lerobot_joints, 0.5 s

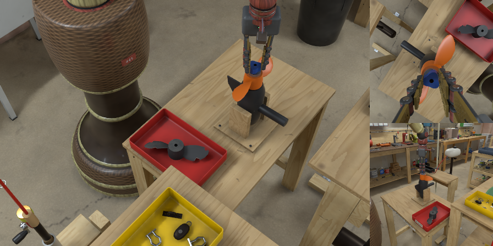R joints -14 23 21 86 0 49 -121, 636 148 295, 1 0 -100, -71 -70 -1, 30. Torso joints 281. Camera 1144 -529 1162, -46 37 -81, 67 74 -4
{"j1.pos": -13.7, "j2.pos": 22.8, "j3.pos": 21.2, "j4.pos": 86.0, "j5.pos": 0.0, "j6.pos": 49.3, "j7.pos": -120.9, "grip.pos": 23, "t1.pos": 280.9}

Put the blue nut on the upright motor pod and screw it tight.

{"j1.pos": -13.6, "j2.pos": 23.0, "j3.pos": 21.4, "j4.pos": 85.4, "j5.pos": 0.3, "j6.pos": 49.8, "j7.pos": -56.6, "grip.pos": 0, "t1.pos": 280.8}
